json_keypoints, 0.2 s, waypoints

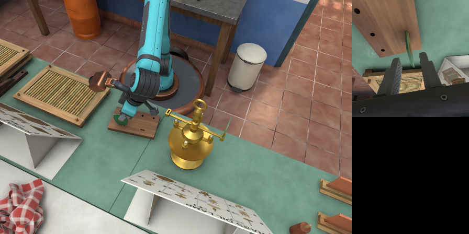R 618 67 106, 6 -42 -91, 99 15 0, 30. Camera 1095 395 890, -56 -14 -81, -34 94 8
{"arm": {"points": [610.7, 117.4, 214.7, 593.5, 63.4, 106.0, 642.9, 70.8, 106.0]}}

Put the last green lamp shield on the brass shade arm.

{"arm": {"points": [612.0, 105.7, 187.4, 594.8, 51.7, 78.8, 644.3, 59.1, 78.8]}}
